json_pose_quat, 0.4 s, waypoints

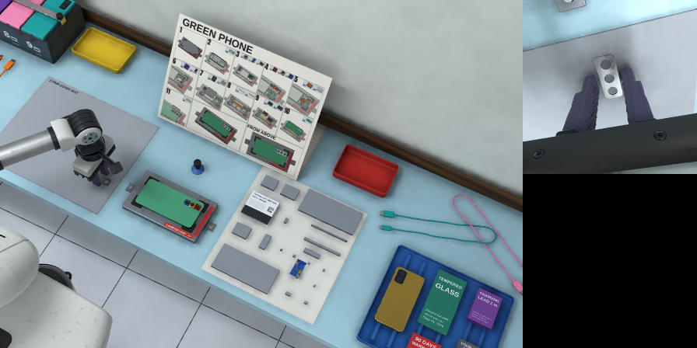R 630 166 17, 0 -1 -100, -100 0 0, 25. Base. Camera -31 -568 1627, 46 20 -86, 46 -89 4
{"arm": {"position": [0.630, 0.166, 0.017], "rotation": [0.003, 0.708, -0.706, 0.002], "gripper": 0.025}, "base": [0.000, 0.000, 0.000]}

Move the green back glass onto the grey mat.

{"arm": {"position": [0.635, 0.129, 0.050], "rotation": [0.003, 0.607, -0.794, 0.002]}}
